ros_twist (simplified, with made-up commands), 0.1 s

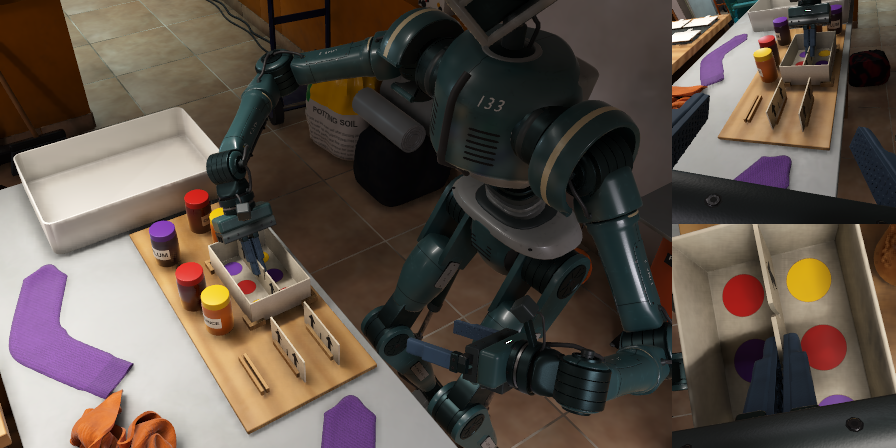R 475 -146 54, 0 50 -86, 100 0 0, 2. L 392 295 236, 32 -90 -29, -89 -18 -41, 110. Base. Camera 852 754 993, -40 -64 -65, -85 53 0

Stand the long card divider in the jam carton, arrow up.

right_twist: {linear: {x: 0.000, y: 0.000, z: 0.000}, angular: {x: 0.02, y: -0.02, z: 0.01}}
right_gripper: {position: 0.012}
left_twist: {linear: {x: 0.000, y: 0.000, z: 0.000}, angular: {x: 0.00, y: 0.00, z: 0.00}}
left_gripper: {position: 0.110}
cmd_vel: {linear: {x: 0.000, y: 0.000}, angular: {z: 0.00}}
